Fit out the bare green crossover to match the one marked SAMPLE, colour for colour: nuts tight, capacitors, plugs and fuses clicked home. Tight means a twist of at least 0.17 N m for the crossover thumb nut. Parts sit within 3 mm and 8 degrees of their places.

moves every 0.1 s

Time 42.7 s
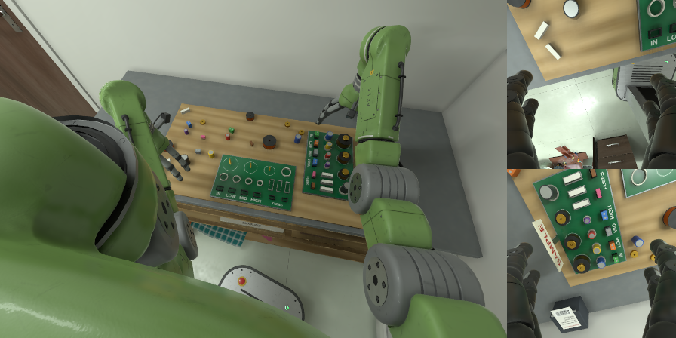C560 R569636366500600500412500547126t518426647i518574647m482574647r482426647e559599293 L431649340500600500588500453126t518574647i518426647m482426647r482574647e458612273 E528560

R500499498 L500499499
B502503505
B507510519
B514520537
B519528551
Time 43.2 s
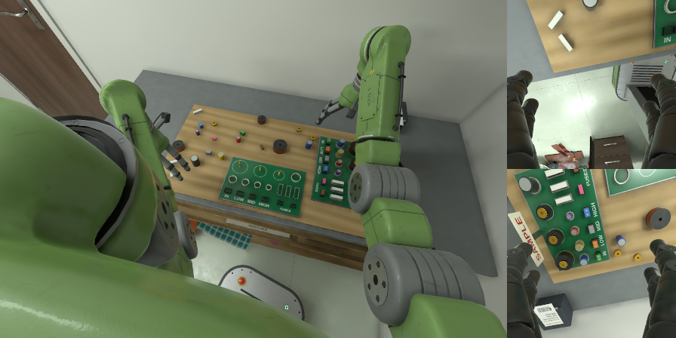C560 R568636367499600500412499547126t518426647i518574647m482574647r482426647e559599293 L430648342499600501588501453126t518574647i518426647m482426647r482574647e458612275 E528560

B522533559
B523535561
B521532556
B517525545
B510515529
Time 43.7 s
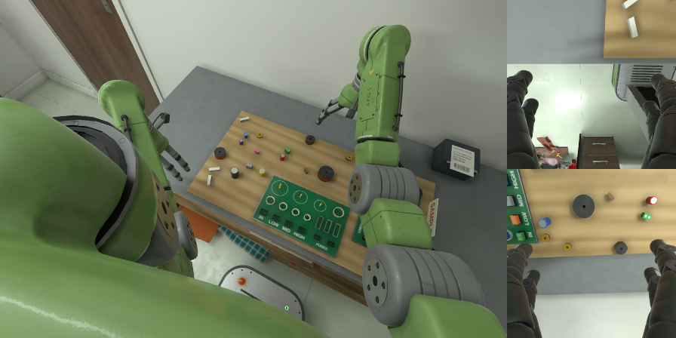C561 R569637364501600499412501547126t518426647i518574647m482574647r482426647e562598289 L431650339500600499588499453126t518574647i518426647m482426647r482574647e461612269 E528560

hold
hold
L504497496
hold
hold
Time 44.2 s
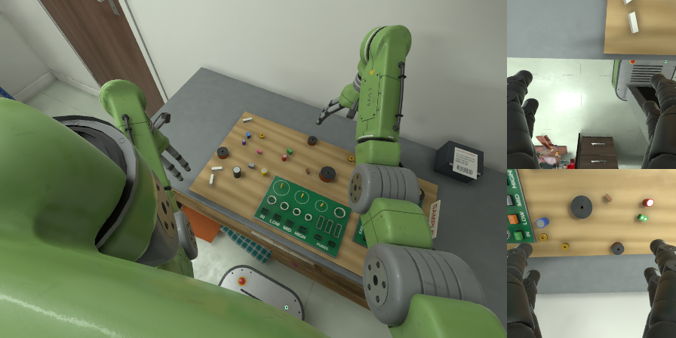C560 R569636366500600500412500547126t518426647i518574647m482574647r482426647e558599294 L431649341500600500588500453126t518574647i518426647m482426647r482574647e457612274 E528560

hold
hold
hold
hold
hold
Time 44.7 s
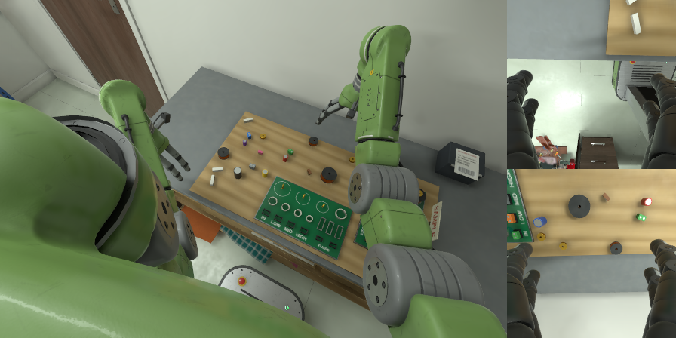C560 R569636366500600500412500547126t518426647i518574647m482574647r482426647e559599293 L431649340500600500588500453126t518574647i518426647m482426647r482574647e458612273 E528560

R500499498 E497500
E478500
E449500
E420501
E407501
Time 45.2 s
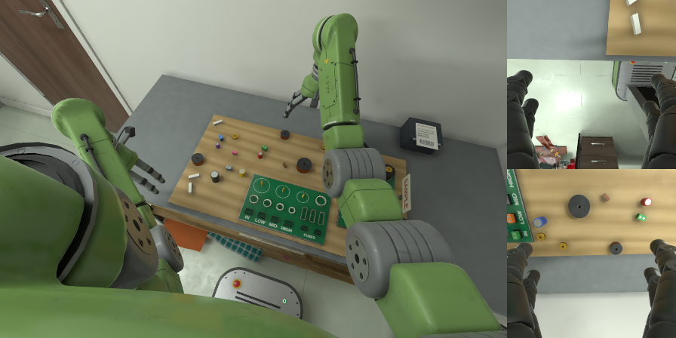C560 R537636378500600500403500525126t518426647i518574647m482574647r482426647e544598305 L408649322500600500597500475126t518574647i518426647m482426647r482574647e450612262 E515560

E415501
R502499498 E443500
hold
hold
hold
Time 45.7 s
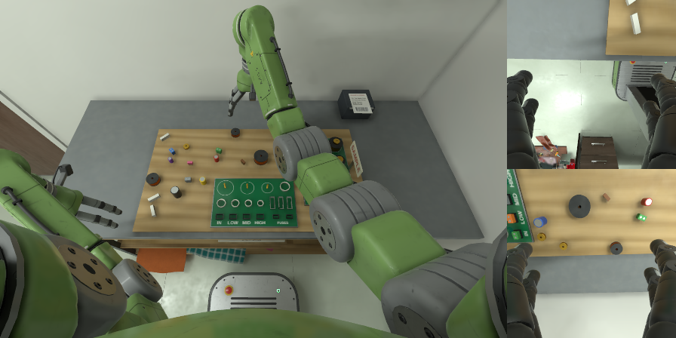C560 R499636383500600500400500501126t518426647i518574647m482574647r482426647e524599314 L389649297500600500600500499126t518574647i518426647m482426647r482574647e444612249 E500560

hold
hold
hold
R514499495501498500500t500502500i500498500m500498500r500502500 L500498500499511500500t500498500i500502500m500502500r500498500
R528499491503495501500t500508500i500492500m500492500r500508500 L498497501498524501500t500492500i500508500m500508500r500492500
R543500487504492501500t500512500i500488500m500488500r500512500 L496496503497536501500t500488500i500512500m500512500r500488500
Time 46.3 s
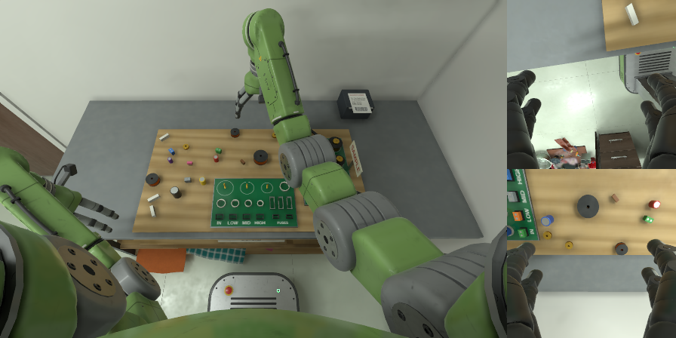C560 R507636381499600503400499495121t518432647i518568647m482568647r482432647e527602311 L388648297499600498597500475121t518569647i518431647m482431647r482569647e444612250 E500560

R555499484504490500500t500511500i500489500m500489500r500511500 L494496506496546502500t500489500i500511500m500511500r500489500
R560500482504490500500t500508500i500489500m500489500r500511500 L492496509496551503500t500492500i500511500m500511500r500489500
R560501482505489501500t500506500i500489500m500489500r500511500 L490496512497551503500t500494500i500511500m500511500r500489500
R559502481505489501500t500505500i500489500m500489500r500511500 L490496517498551504500t500495500i500511500m500511500r500489500
R558503479505489500500t500505500i500489500m500489500r500511500 L490496521498551505500t500495500i500511500m500511500r500489500e493507511
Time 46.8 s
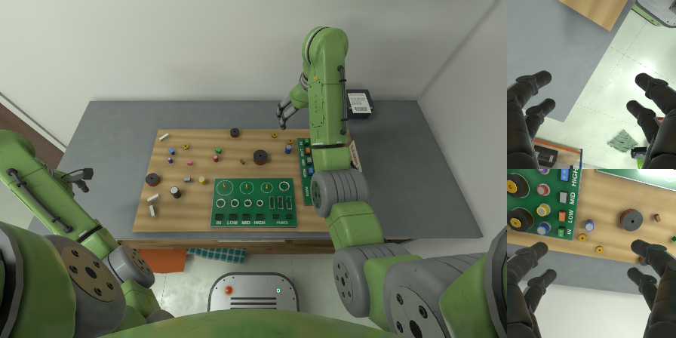C560 R538637372496599513403499476091t518444647i518551647m482551647r482449647e544611298 L382647305490599496536500407091t518556647i518449647m482449647r482551647e438615256 E500560

R556504477505488501500t500507500i500489500m500489500r500511500 L492497525499552505500t500493500i500511500m500511500r500489500e494503510
R554504476505488501500t500508500i500489500m500489500r500511500 L495497529500552505500t500492500i500511500m500511500r500489500e496502509
R551505474505488502500t500509500i500489500m500489500r500511500 L500497531501551505500t500491500i500512500m500512500r500488500e497503509
R550506472505487502500t500509500i500490500m500490500r500510500 L505496533503551505500t500491500i500510500m500510500r500490500
R547507470505487502500t500509500i500495500m500495500r500505500 L511497535504552504500t500491500i500505500m500505500r500495500
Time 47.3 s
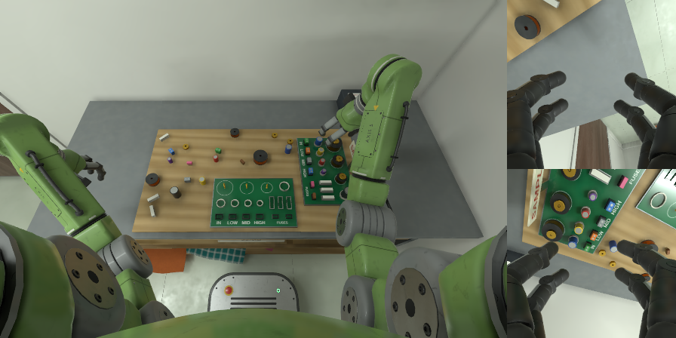C560 R566640358488597522412500453062t518457647i518535647m482535647r482465647e557619282 L381645322484598511442500419063t518543647i518465647m482465647r482535647e435617262 E500560

R544508470505487503500t500508500i500496500m500496500r500504500 L517497536504552503500t500492500i500503500m500503500r500497500
R539508471504488503500t500500499r500503499 L523498534504551503500t500500499i500502500m500502500r500498500
R533508473504489502500t500508499i500485497m500485497r500515497 L529498531505551502500t500492499i500516497m500516497r500484497
R525507479503491502500t500503500i500499500m500499500r500500499 L535498526506552501500t500497500i500501500m500501500r500499500
R518505485502494502500t500505500r500497500 L539498521506551500500t500495500i500498500m500498500r500502500
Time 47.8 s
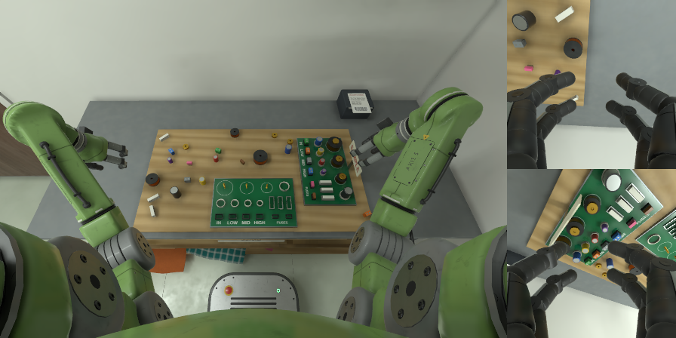C560 R583644345478594526423500436046t518466647i518528646m482528646r482472646e563622270 L397644340501596528400500503047t518535646i518472646m482472646r482528646e434621267 E500560

R509502492i500507501m500507501r500493501 L540498513505548499500
R502500497 L539499507504543498500
Re500501501 L531499502503534498500t500499500e504492499
L522499498502525498500
R500499499 L512499497501513499500
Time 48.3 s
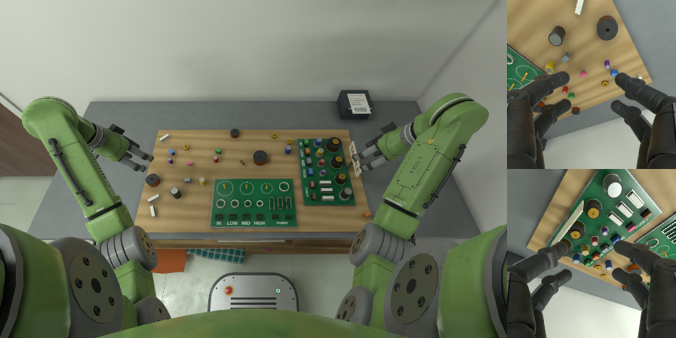C560 R585645344477594526424500436051t518467646i518533647m482533647r482467646e564623269 L414645343521594526423500563050t518533646i518467646m482467646r482532646e436619267 E500560

hold
L500500499
L500500499500500499500
hold
hold
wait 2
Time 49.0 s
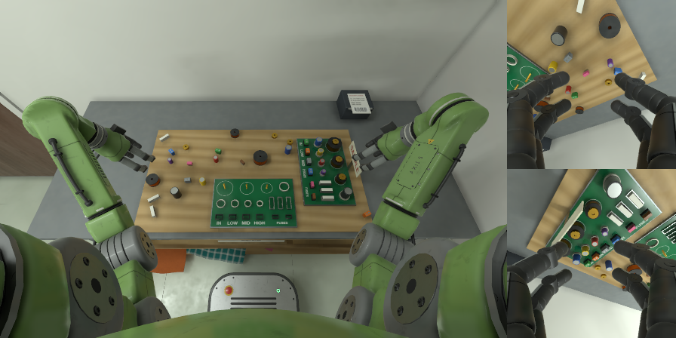C560 R585645344477594526424500436051t518467646i518533647m482533647r482467646e564623269 L415645343522594526423500564050t518533646i518467646m482467646r482533646e436619267 E500560

L500499498
R500499498
hold
hold
hold
R500502499 L500502499
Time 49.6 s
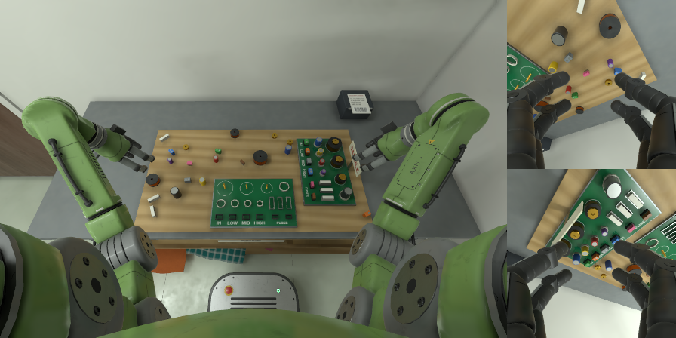C560 R585645344477594526424500436051t518467646i518533647m482533647r482467646e564623269 L415645343522594526423500564050t518533646i518467646m482467646r482533646e436619267 E500560

R500508499e500508501 L500508499e500509500
R500516499e500516501 L500516499e500517500
R500521499e500521501 L500520499e500521500
R500520499e500520501 L500519499e500520500
R500513499e500515501 L499514499e500516501
